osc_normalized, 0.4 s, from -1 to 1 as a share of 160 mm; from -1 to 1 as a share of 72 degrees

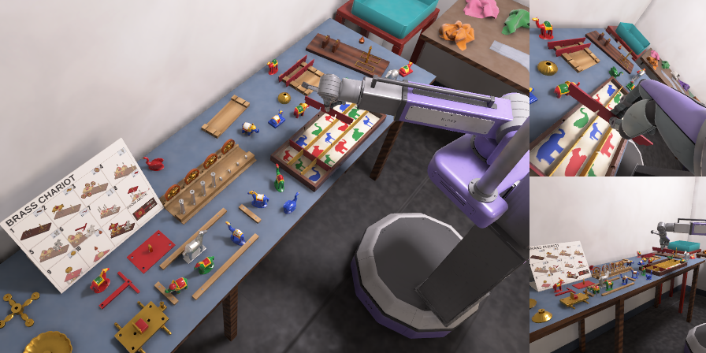R 525 321 181, 1 1 -100, 44 -90 -1, 0, tips 15 41 121, 23 54 121, 7 53 123, -8 29 71, -16 30 62. Base. Camera -293 1215 1405, 46 -35 -82, -55 -84 5

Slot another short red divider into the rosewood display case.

[-0.143, 0.071, -0.385, -0.003, 0.001, -0.089, 1.00, 0.000, 0.000, 0.000, 0.000, 0.000, 0.000, 0.000, 0.000, 0.000, 0.000, 0.000, 0.000, 0.000, 0.000, 0.000, 0.000, 0.000, 0.000]
